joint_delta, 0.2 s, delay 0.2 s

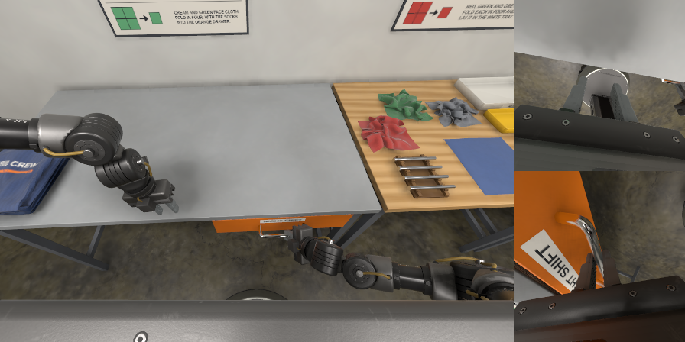R joints 20 37 -85 108 15 -46 -23, 386 -110 724, 55 37 -75, -80 -5 -60, 12. L joints 90 47 -115 124 -61 -12 -14, 402 265 902, 0 -14 -99, 5 -99 14, 39. Torso joints 800. Base. Head 0 54. Camera 123 0 1486, 58 0 -81, 0 -100 0

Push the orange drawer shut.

R505498504494490501507496 B500500500 E500500
